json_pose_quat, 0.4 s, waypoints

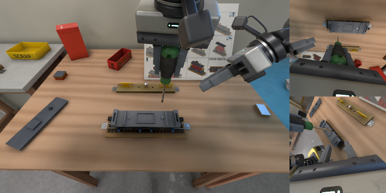R 371 -168 157, -1 69 -72, 78 -44 -44, 43. L 346 -50 226, 17 -4 -98, 20 98 -1, 32. Base. Head 0 48. Camera 119 0 387, 67 0 -74, 0 -100 0
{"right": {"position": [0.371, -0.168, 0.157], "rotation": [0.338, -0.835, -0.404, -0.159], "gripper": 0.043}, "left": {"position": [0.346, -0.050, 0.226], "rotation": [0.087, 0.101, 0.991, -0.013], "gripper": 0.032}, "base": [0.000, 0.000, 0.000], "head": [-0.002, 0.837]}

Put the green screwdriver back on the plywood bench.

{"right": {"position": [0.392, -0.144, 0.175], "rotation": [0.369, -0.904, -0.206, -0.064]}, "left": {"position": [0.369, -0.045, 0.219], "rotation": [0.170, -0.262, 0.944, -0.102], "gripper": 0.022}}
